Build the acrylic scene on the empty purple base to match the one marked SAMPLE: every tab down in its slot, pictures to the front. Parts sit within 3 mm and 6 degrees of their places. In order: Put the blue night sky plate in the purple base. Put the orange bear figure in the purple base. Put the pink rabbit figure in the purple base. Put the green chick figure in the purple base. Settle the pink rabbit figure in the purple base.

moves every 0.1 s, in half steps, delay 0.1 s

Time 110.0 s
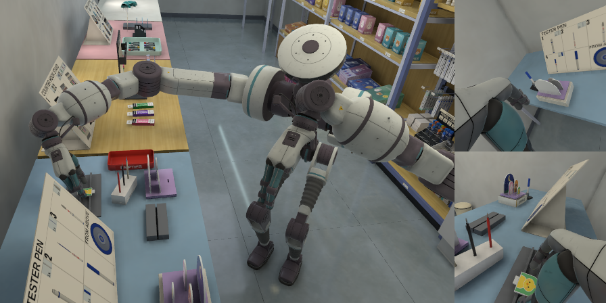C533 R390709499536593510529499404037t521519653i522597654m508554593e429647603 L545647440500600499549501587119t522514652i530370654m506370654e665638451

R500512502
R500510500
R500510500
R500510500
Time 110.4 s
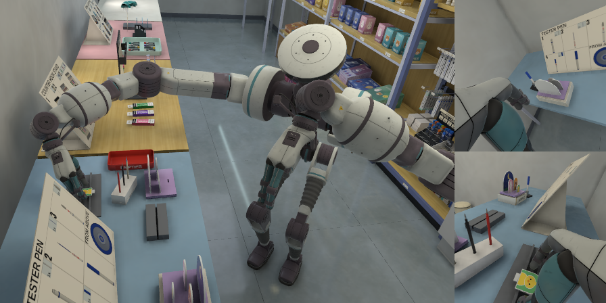C533 R390711500536593511528500404037t521519653i522597654m508554593e429648603 L545647440500600499549501587119t522514652i530370654m506370654e665638451

R500510500
R500510500
R500510500
R500500500
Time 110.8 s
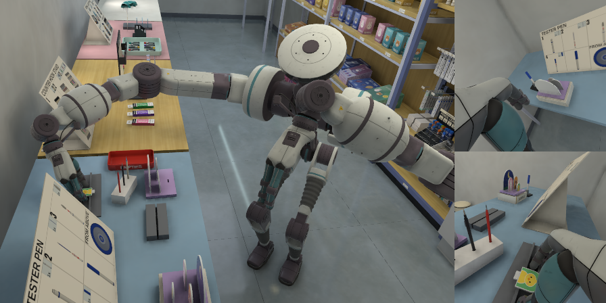C533 R390713500536593510528500404037t522519653i522597654m508554593e429649603 L545647440500600499549501587119t522514652i530370654m506370654e665638451

hold
hold
hold
hold
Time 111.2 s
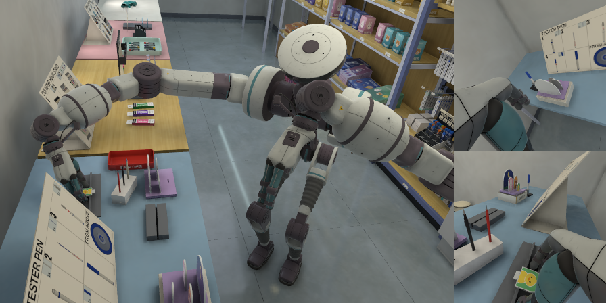C533 R390713500536593511528500404037t522519653i522597654m508554593e429649603 L545647440500600499549501587119t522514652i530370654m506370654e665638451

hold
hold
R500502500
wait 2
Rt500503500i500497500
Rt499507500i500494500
Rt500510500i501491500
Rt500511500i501490500
Rt500503500i500497500m500500499
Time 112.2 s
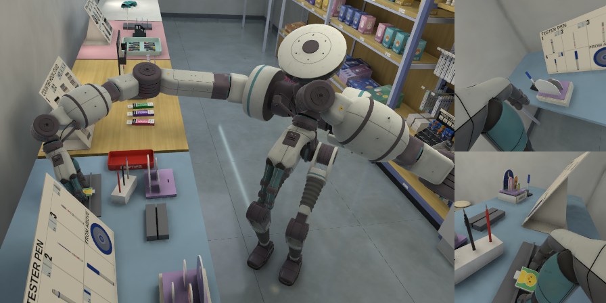C533 R390713500536593511528500404030t522523653i522591654m509554593e429649603 L545647440500600499549501587119t522514652i530370654m506370654e665638451

Rt500506499i501495499m500499496
Rt500510498i501492498
Rm500500496
Rt500511498i501492499m500500496
